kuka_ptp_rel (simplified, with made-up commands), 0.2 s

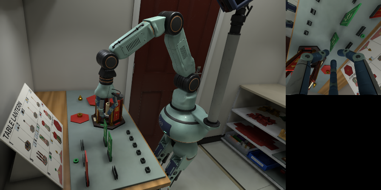R joints -11 24 97 -2 54 12, 497 95 188, 0 0 -100, 100 0 0, 26, tips 0 -21 147, 18 10 147, -18 11 146. Torso joints 310. Base. Camera 664 823 626, -40 -82 -40, -92 38 13

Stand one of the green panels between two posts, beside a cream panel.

PTP_REL {A1 -1.01, A2 1.00, A3 0.31, A4 -0.15, A5 -1.30, A6 1.12}
GRIP(26.6)
